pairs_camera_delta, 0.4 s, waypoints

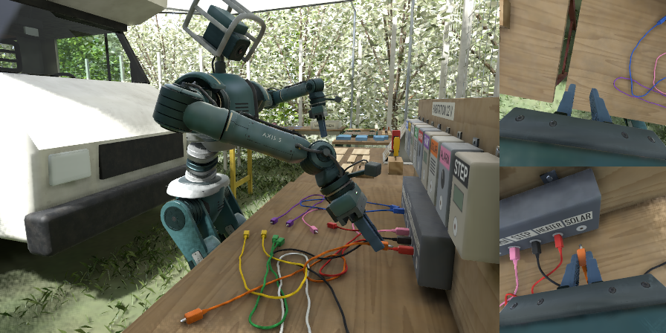R 258 153 691, 57 82 -8, -39 19 -90, 14. L 320 -140 1470, 21 97 10, -35 17 -92, 28. Base. Camera 368, -2 -98 -18

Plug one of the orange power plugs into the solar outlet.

R: position x=+17 y=+23 z=-2 rotation rx=-0.1 ry=-2.6 rz=-0.7 grip=-14 | L: position x=+0 y=+0 z=+0 | base forward=+0 left=+0 turn_left=+0.0
